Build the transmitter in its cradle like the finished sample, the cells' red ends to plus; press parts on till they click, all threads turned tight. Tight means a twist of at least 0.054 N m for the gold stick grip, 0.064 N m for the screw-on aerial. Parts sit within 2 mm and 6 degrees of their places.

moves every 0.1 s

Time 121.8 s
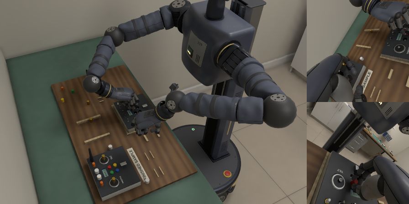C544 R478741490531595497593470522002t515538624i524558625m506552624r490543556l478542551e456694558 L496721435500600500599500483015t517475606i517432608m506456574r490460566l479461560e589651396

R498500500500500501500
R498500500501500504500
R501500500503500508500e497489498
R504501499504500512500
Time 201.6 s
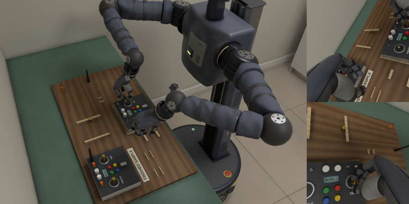C544 R473738499530595494407531518002t513538624i525556626m506553624r490542556l478542550e452664568 L496721435500600499599500483023t515472625i523434626m507434625r490460566l478461560e591667394

R502500502500555499500e502500483
R502500502500546499500
R501500501500525500500
R500500500500508500500
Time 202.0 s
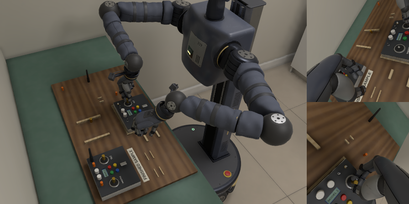C544 R474738500519595475441531575003t514537624i524557626m506553624r490543556l478542550e452665563 L496721435500600499599500483023t515472625i523434626m507434625r490460566l478461560e591667394

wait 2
Rt503506498i499495498m499500500
Rt500501500i500499500m499500500
Rt500499500i500501500m500501500
Rt500497500i500503500m501503500
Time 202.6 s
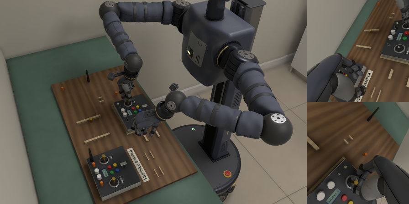C544 R473738499518595475443531576005t514536624i525558626m506553624r490543556l478542550e452665563 L496721435500600499599500483023t515472625i523434626m507434625r490460566l478461560e591667394

Rt501496500i500504500m501504500
Rt501495500i500506500m501508501r500499501l500499501
Rt501497500i499505499m500509501r500500503l501497503
Ri499502499m500509501r500499504l500499504
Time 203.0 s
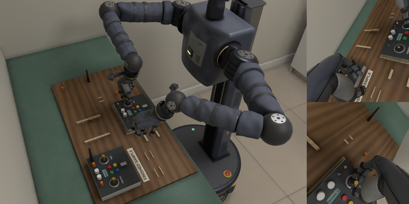C544 R473738499518595475443531576015t515531624i524563626m507560625r490542557l478541552e452665563 L496721435500600499599500483023t515472625i523434626m507434625r490460566l478461560e591667394

Rm500503500r500498507l501498504
Rl501499505
Rm500499500r500499504l501499504
Rr500500502l500500503
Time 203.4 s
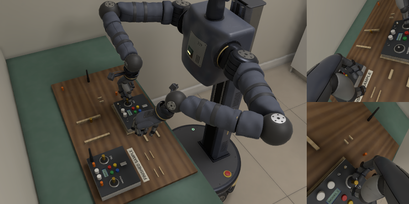C544 R473738499518595475443531576017t515531624i524563625m507563625r490540564l479539558e452665563 L496721435500600499599500483023t515472625i523434626m507434625r490460566l478461560e591667394

R500500500500491500500r500500502
R499500499500470500500l500500502e500493506
R498499498500453500500
R499499498500446500500
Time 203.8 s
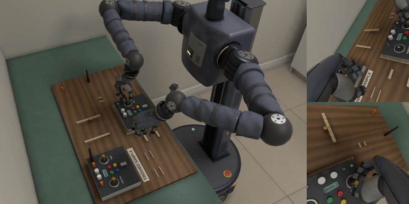C544 R473738499529595487414531540017t515531624i524563625m507563625r490540566l478539560e452663566 L496721435500600500599500483023t515472625i523434626m507434625r490460566l478461560e591668394

R499500498500445500500e499493518
R499500498500445500500
R500499498500445501500
R501500498500445501500e499498521
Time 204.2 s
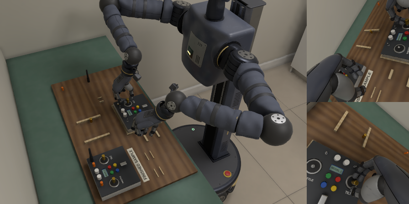C544 R473738499529595512413531463017t515531624i524563625m507563625r490540566l478539560e452661574 L496721435500600500599500483023t515472625i523434626m507434625r490460566l478461560e591667394

R501500498500445500500
R502500498500445500500e500499516
R502500499499446500500
R502500499499447500500
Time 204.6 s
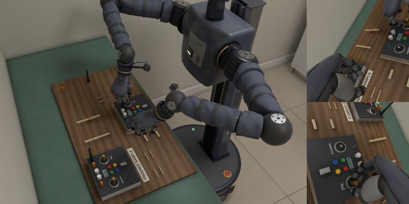C544 R473738499513595528459531414017t515531624i524563625m507563625r490540566l478539560e452661580 L496721435500600500599500483023t515472625i523434626m507434625r490460566l478461560e591667394

R502500500500448500500
R502500500500448500500e499505500
R502500500500447500500
R502500501500446500500
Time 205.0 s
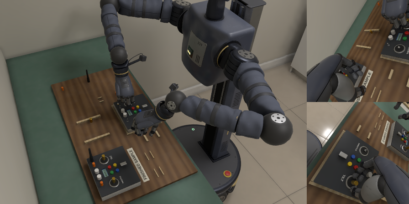C544 R473738499487595529541531414017t515531624i524563625m507563625r490540566l478539560e451664580 L496721435500600499599500483023t515472625i523434626m507434625r490460566l478461560e591667394

R502500502500445500500
R502500502500445500500e499509486
R501500502500445500500
R501500502499444500500e500507483
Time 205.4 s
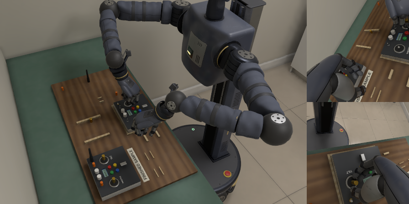C544 R473738499470595510591531472017t515531624i524563625m507563625r490540566l478539560e451668575 L496721435500600499599500483023t515472625i523434626m507434625r490460566l478461560e591667394

R500500503500444500500
R500500503500445500500e501502482
R499500502500445500500
R499500502500445501500e502498483
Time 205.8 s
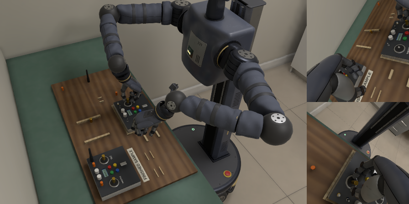C544 R473738499473595484582531549017t515531624i524563625m507563625r490540566l478539560e451670567 L496721435500600499599500483023t515472625i523434626m507434625r490460566l478461560e591667394

R498500502500446501500t500504500i500496500m500496500
R498500502500446500500e502494489
R498500501500450500500i500496500m500496500
R499500500500470500500t500503500i500496500m500496500
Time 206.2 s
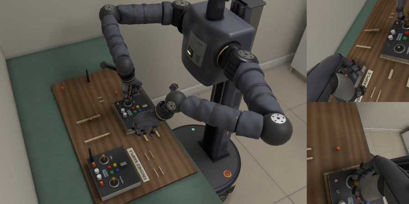C544 R473738499491595470526531591010t515535624i524559625m507559625r490540566l478539560e452668562 L496721435500600499599500483023t515472625i523434626m507434625r490460566l478461560e591667394

R500500500t500503500i500496500m500496500
Rt500504500i500496500m500495500
Rt500501500i499500500m500499500
R500500500500500500500t500505498i499499499m499498498r500500499l501500499
Rt501510497i499497499m499496498r500500497l501500497
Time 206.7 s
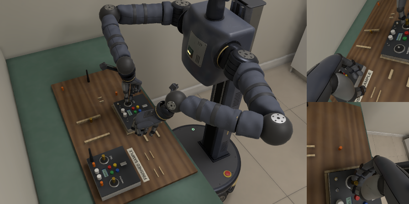C544 R473738499492595470524531592008t515535625i523557625m506558626r490540566l479539560e452668562 L496721435500600499599500483023t515472625i523434626m507434625r490460566l478461560e591667394

R500500499500505500500t501512496i499495498m499495497
R501500499500525500500t501510497m500495498r500500497l501500497
R502500499500545500500t500507498i500496499m500496498r500500497l501500497e499503506
R502500499500554500500
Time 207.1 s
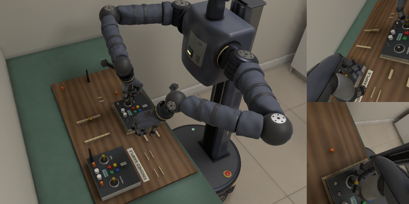C544 R473738499482595475554531578006t515537624i523557625m506557625r490540562l479539556e452669563 L496721435500600499599500483023t515472625i523434626m507434625r490460566l478461560e591667394

R501500498500555500500r500500497l500500498e498502514
R501500498500555500500t501507498r500501497l500500498
R500500498500555500500e498500518
R500500498500555500500 Le500500500
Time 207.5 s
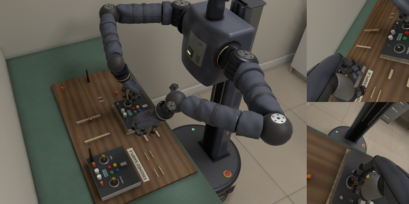C544 R473738499469595496594531512006t515536624i524556625m506558625r490541559l479539553e451670569 L496721435500600500599500483023t515472625i523434626m507434625r490460566l478461560e591667394

R500500498500555500500r500501498l500501499e499495520
R499500498500554500500
R498500498500554500500e501487516
R498500499500555500500r500501499l500501499
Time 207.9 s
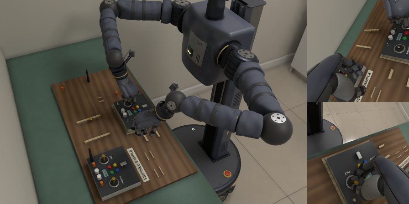C544 R473738499476595521573531439005t514537624i524556625m506556624r490541557l479540552e451667577 L496721435500600500599500483023t515472625i523434626m507434625r490460566l478461560e591667394

R498499499499555500500t502508497
R498500499499554500500t502509497i498496498m500496499l500501499
R498500499500553500500t502510497i498495498r499501499l500501499
R498500500501552500500t502508498i499496498e501489499
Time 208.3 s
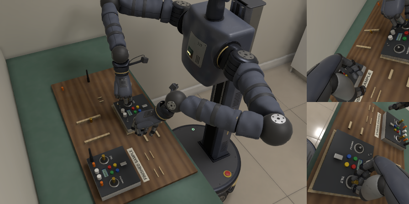C544 R473738499498595531506531405004t515537624i524556625m506556625r490542556l478541551e452662581 L496721435500600499599500483023t515472625i523434626m507434625r490460566l478461560e591668394

R498500500500553500500t502507498m500497499
R499500501500554500500t502506498i499496499
R499500501500555500500t502507498e500496488
R499500501500555500500t502508498i498495499
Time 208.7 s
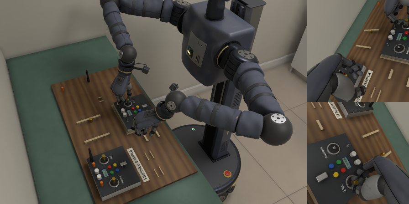C544 R473738499521595523436531430004t515537624i524556625m506556625r490543556l478542551e452660579 L496721435500600499599500483023t515472625i523434626m507434625r490460566l478461560e591667394

R499500502500555500500t502509497i499495498e500498483
R499500502500555499500t502510497i499494498
R500500502501555499500m500496499
R500500502501555500500t502510497i498494498m500495498e501504477
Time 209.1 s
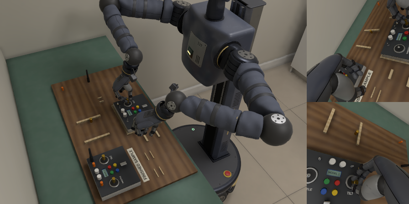C544 R473738499531595500405531500004t515537624i524556625m506556625r490543556l478542551e452661571 L496721435500600499599500483023t515472625i523434626m507434625r490460566l478461560e591668394

R501500502500555500500
R502500502500556500500t501509497m500496498e501503484
R502500502500553499500t502510497
R501500501500534499500
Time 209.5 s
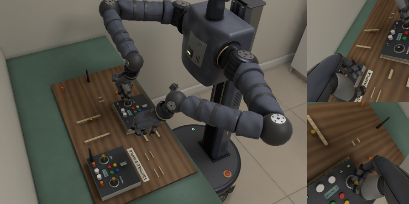C544 R473738499523595479429531563004t515537624i524556625m506556625r490543556l478542551e452662563 L496721435500600499599500483023t515472625i523434626m507434625r490460566l478461560e591668394

R501500500500513500500
R500500500t501507498i499495498m500497499
hold
R500500500t501506498i499496498
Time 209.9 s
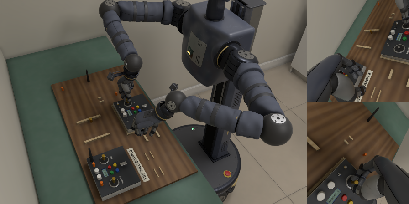C544 R473738499518595475443531576004t515537624i524556625m506556625r490543556l478542551e452663563 L496721435500600499599500483023t515472625i523434626m507434625r490460566l478461560e591668394

Rt501503499i499498499m500499499
Rt500499500i500501500m500501500
Rt500498500i500502500m500502500
Rt500497500i500503500m500503500
Rt500496500i500504500m500505500
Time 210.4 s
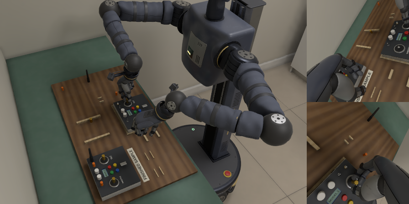C544 R473738499518595475443531576009t514534624i524559625m506558625r490543556l478542551e452663563 L496721435500600499599500483023t515472625i523434626m507434625r490460566l478461560e591668394

Ri500504500
Rm500503500r500500501l500500501
Rt501499500r500498504l501499504
Rr500499503l500499503
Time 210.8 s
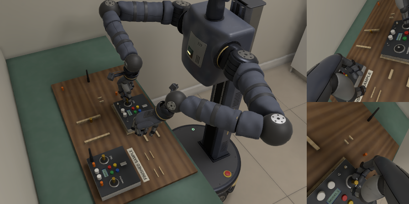C544 R473738499518595475443531576016t514532624i524562625m506562625r490542557l478541552e452663563 L496721435500600499599500483023t515472625i523434626m507434625r490460566l478461560e591668394

R500500500500498500500r500498506l501498505
R499500500500481500500t500499500l500500503
R499500499500460500500m501501500r500500504l500500503
R499500498500449500500r500500502l500500502e499493513
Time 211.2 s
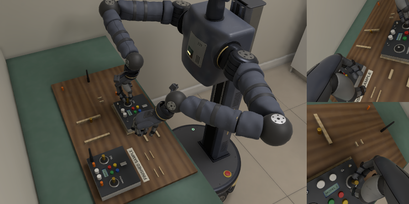C544 R473738499527595484418531548017t515531624i524563625m506563625r490541563l478540557e452663565 L496721435500600500599500483023t515472625i523434626m507434625r490460566l478461560e591668394

R499500498500446500500r500500502
R499499498500445500500r500500502e499493520
R500500498500445500500r500500502l501500501
R501499498500445500500
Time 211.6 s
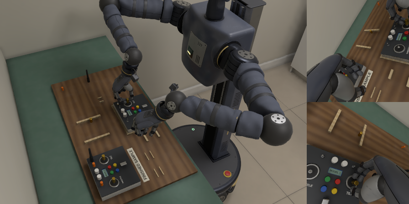C544 R473738499530595509409532472017t515531624i524563625m507563625r490541566l478540559e452660572 L496721435500600500599500483023t515472625i523434626m507434625r490460566l478461560e591668394

R502500498500445500500e500499518
R501500498500445500500l500499501
R502500499500445500500e500500515
R502500499499446500500
